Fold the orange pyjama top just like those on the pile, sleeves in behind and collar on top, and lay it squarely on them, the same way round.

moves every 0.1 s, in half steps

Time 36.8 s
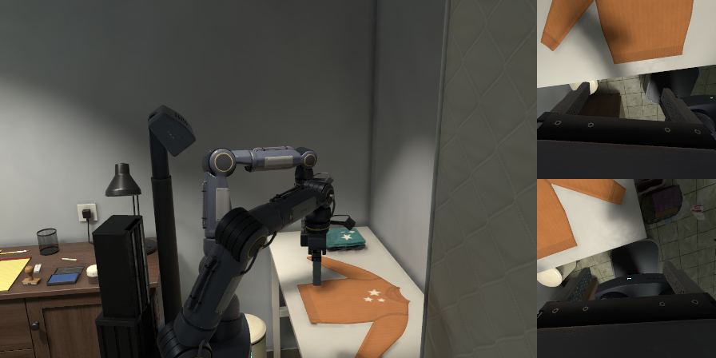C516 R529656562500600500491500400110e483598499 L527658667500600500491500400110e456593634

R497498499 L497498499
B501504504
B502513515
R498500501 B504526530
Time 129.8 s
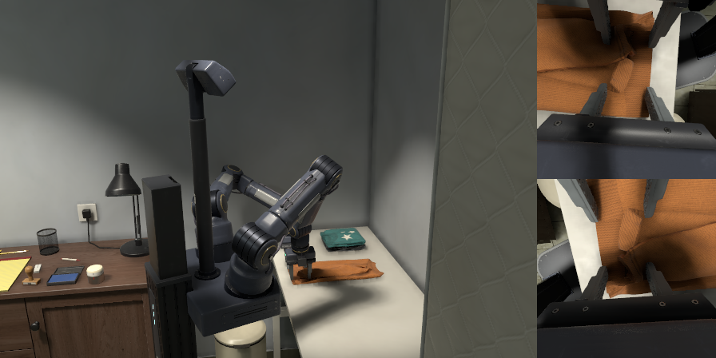C516 R524727691501598517599497513057e542605641 L521727711508590456401503488058e452645769

hold
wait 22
R501504497502500499490 L502504499502500499490
R504504498502500499490 L504504500502500499490
R506504499500502500490 L506504499499500498490
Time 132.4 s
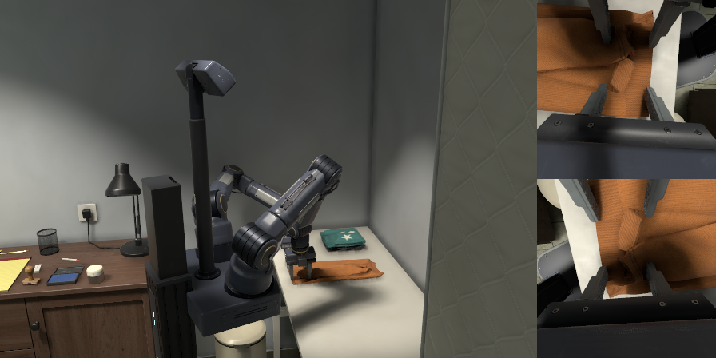C516 R524727691501598518599496513051e542605641 L521727711507590457401502488057e452645769

R508504498 L509504500
R505504497500500500490 L509502500501500497490
R507504497500500500490 L508504498502500499490
R508504498500500500490 L506504499502500499490
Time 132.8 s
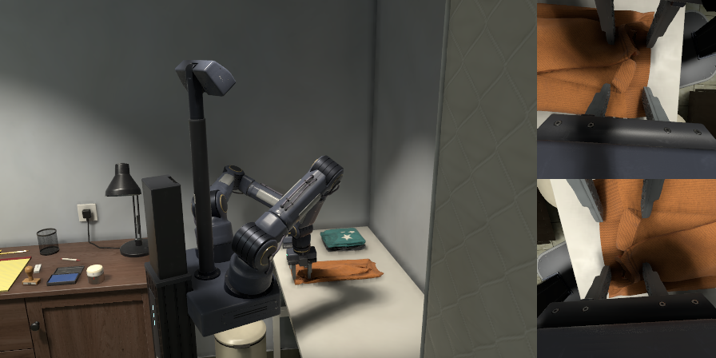C516 R525727691501598518599497513047e543605640 L523727711507590456401502488048e453645769

R508504498 L506502499501500497490
R508504498 L509504500501500497490
R508504498 L509504500501498497490
R507504497500500500490 L509504500501498497490
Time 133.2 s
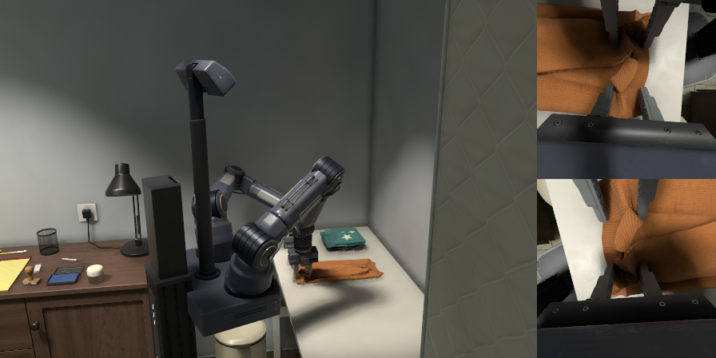C516 R526727692501598518599497513031e544606640 L524727711508590456401503488039e454646769

R507504497500500500490 L506504499502500499490
R505504497500500500490 L506504499
R505504497500500500490 L506504499502500499490
R505506497500500500490 L506504499501500497490
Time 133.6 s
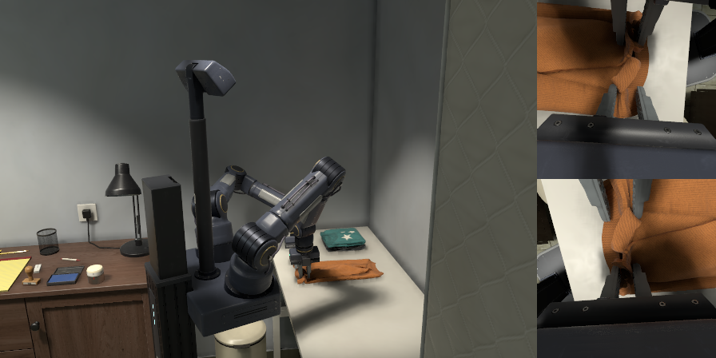C516 R528727692501598518599496513018e544606639 L525727711508590457401502488029e455646768

R505506497500500500491 L506504499501500497490
R505504496500500500494 L506504499
R503506497500500500495
L502504499500500500490
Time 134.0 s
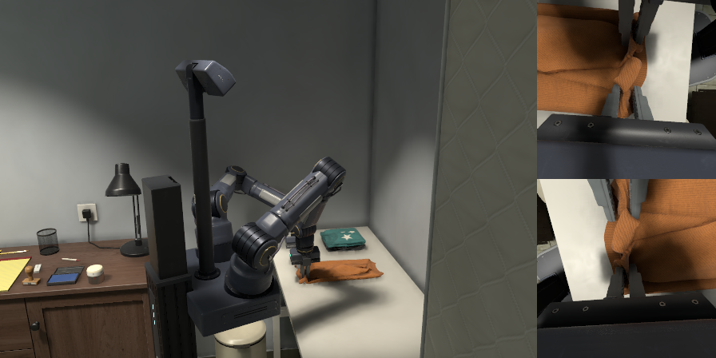C516 R528727692501598518599496513007e544606639 L526727711508590457401503488019e456646768

L499504498500500500490
L501504497502500499490
L499504498502500499495
L499504498500500500495
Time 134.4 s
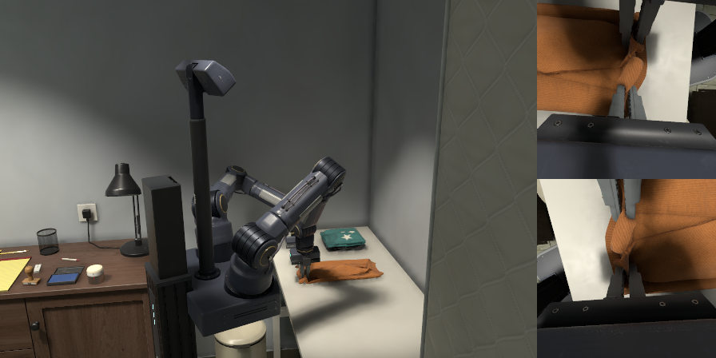C516 R528727692501598518599496513007e544606639 L526727711508590457401503488006e456646768

hold
hold
hold
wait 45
R506486495 L504484498
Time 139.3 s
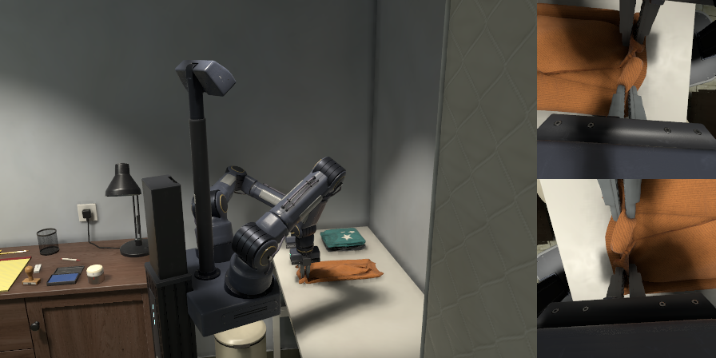C516 R528727692501598518599496513007e544606639 L526727711508590456401503488006e456646768

R512466497498502501500 L509464500
R515456500 L513454499e504480498
R515454500501500502500 L515454500e505482497
R517456499 L518456501e514486496
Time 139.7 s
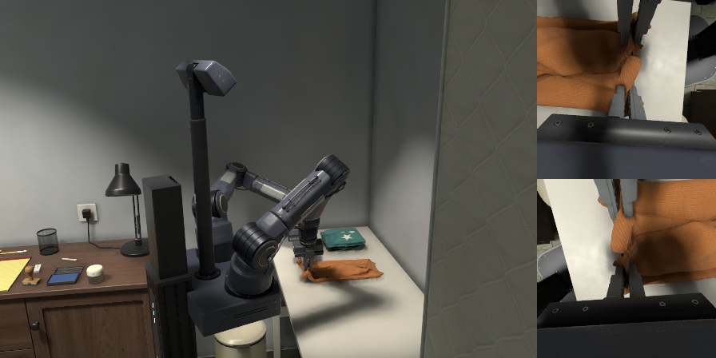C516 R532718692501598518599497512007e546603632 L529718712508590456401503488006e457642768

R521458502e516494464 L522456501501500502500
R525462502499500503500e515500466 L525460502
R529464500e513500465 L528464503
R529462502e511496471 L529464502
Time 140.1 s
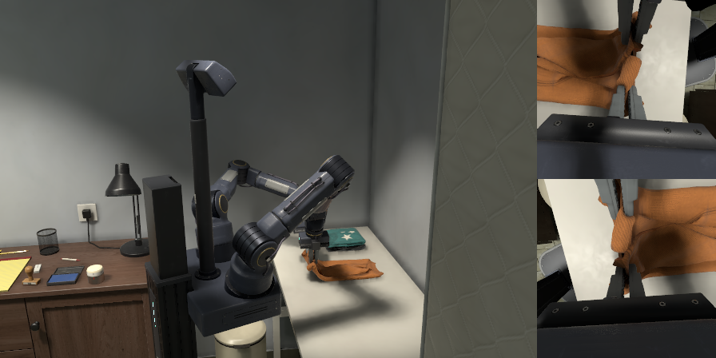C516 R537710693499598517599498513007e549601625 L535710712507590457401502488006e460639767

R532466503 L532466503500500500500
R535470504 L535470504
R537472503 L537472503500500500500
R539474504501500502500 L538474502
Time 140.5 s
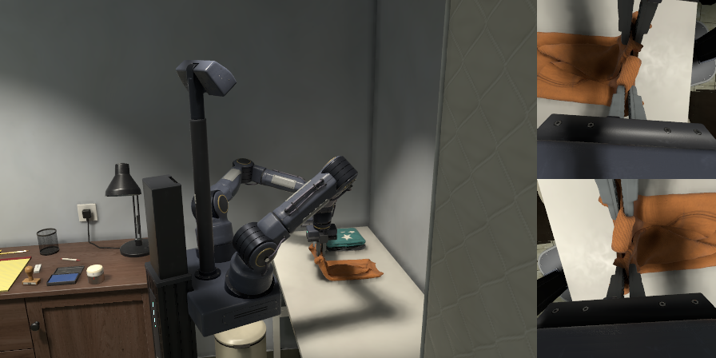C516 R545704694499598517599499513007e550601620 L542704713507590456401501488006e465637765

R541478503 L541476503501500502500
R543482502 L541480503
R541484503 L542486505
R542488505498500501500 L542488505500500500500
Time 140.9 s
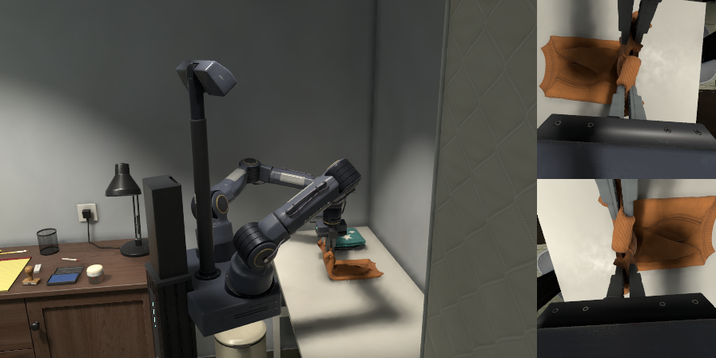C516 R553701694499598518599499513007e552602617 L550700714506590457401500488006e473636762

R544492504 L542492505
R544496504501500502500 L544496504
R544498504 L544498504500500500500
R542502505 L544500504
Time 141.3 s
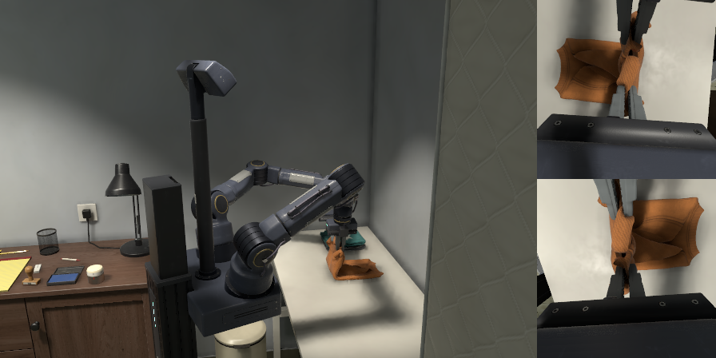C516 R562700696497598517599501512007e555606616 L560699715505590456401500488006e481637758

R542504505500500500500 L542504505
R541508503 L542510505501500502500
R541512503 L539512504
R537516505 L537514505e541526474
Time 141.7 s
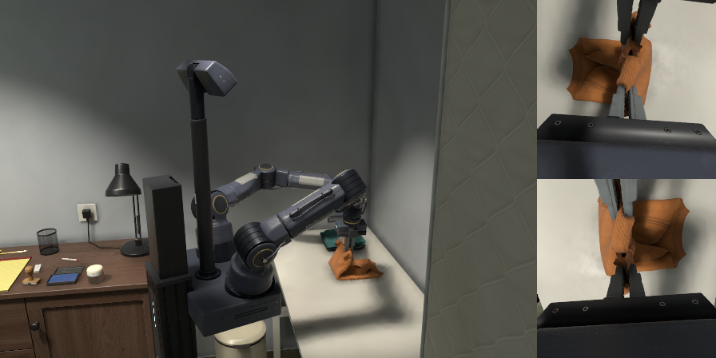C516 R572702697497598517599501513007e557610617 L570702717504590456401498488006e489640753

R537518503500500500500 L536518506
R535520504499500503500 L535522504
R534522502 L532522503500500500500
R530526504e513540509 L531524501
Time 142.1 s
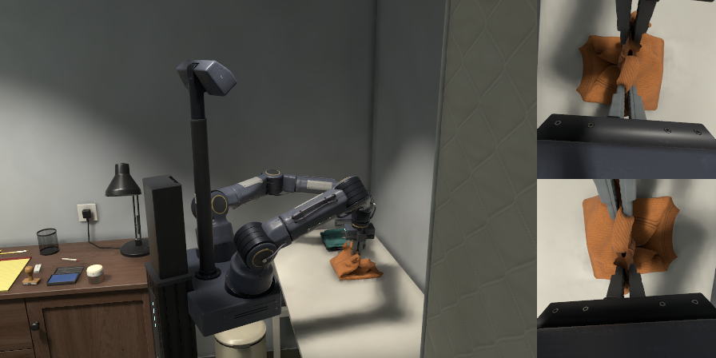C516 R580707698496599517599502513007e560616619 L577706718503590456401498488006e496645748

R528528503 L528528503
R525530502 L526530503501500502500
R522530501500500500500 L523530503
R521532502 L518532501
